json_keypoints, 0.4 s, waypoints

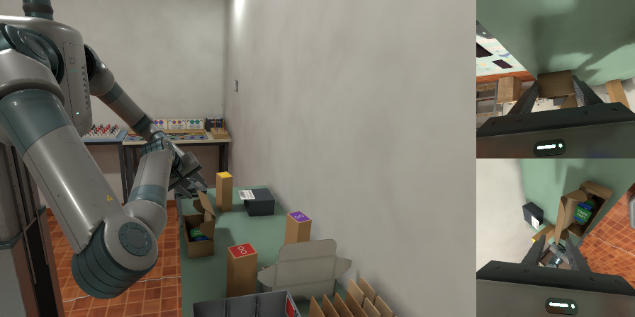R 448 13 212, 42 59 -69, -83 -5 -55, 52. L 444 114 29, 4 -82 -57, 100 5 0, 84. Base. Camera 381 -886 619, 21 93 -31, 98 -21 3
{"right": {"points": [397.6, -58.6, 293.9, 478.0, 14.4, 231.5, 417.9, 10.9, 191.6]}, "left": {"points": [439.0, 211.7, 98.3, 496.1, 116.3, 29.5, 392.6, 110.9, 29.3]}, "base": [0.0, 0.0, 0.000]}

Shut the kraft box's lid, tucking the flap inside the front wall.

{"right": {"points": [476.6, -54.6, 304.1, 542.5, 17.9, 225.0, 471.1, 14.0, 198.6]}, "left": {"points": [439.3, 212.0, 97.7, 494.6, 116.4, 29.1, 394.7, 111.1, 28.9]}}
